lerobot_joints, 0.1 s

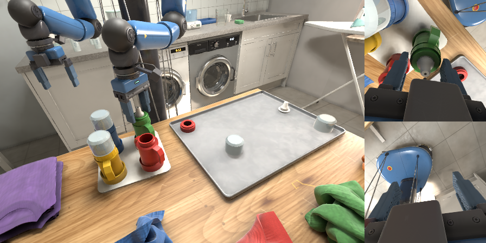R joints 9 -21 133 0 -112 -9, 289 -250 182, 0 0 -100, 0 -100 0, 94. L joints -26 8 94 0 -102 -100, 447 41 125, 0 0 -100, -81 59 0, 59. Torso joints 808. Base. Camera 928 167 423, -81 1 -58, 7 100 -7
{"right_j1.pos": 9.3, "right_j2.pos": -21.2, "right_j3.pos": 133.2, "right_j4.pos": 0.0, "right_j5.pos": -112.1, "right_j6.pos": -9.3, "right_grip.pos": 100, "left_j1.pos": -25.6, "left_j2.pos": 8.3, "left_j3.pos": 93.8, "left_j4.pos": -0.2, "left_j5.pos": -102.2, "left_j6.pos": -100.5, "left_grip.pos": 62, "t1.pos": 807.8, "forward.pos": 0.0, "left.pos": 0.0, "turn_left.pos": 0.0}

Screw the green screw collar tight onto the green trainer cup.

{"right_j1.pos": 9.3, "right_j2.pos": -21.2, "right_j3.pos": 133.2, "right_j4.pos": 0.0, "right_j5.pos": -112.0, "right_j6.pos": -9.3, "right_grip.pos": 100, "left_j1.pos": -25.5, "left_j2.pos": 8.3, "left_j3.pos": 93.7, "left_j4.pos": -0.1, "left_j5.pos": -102.2, "left_j6.pos": -76.0, "left_grip.pos": 20, "t1.pos": 807.8, "forward.pos": 0.0, "left.pos": 0.1, "turn_left.pos": 0.0}
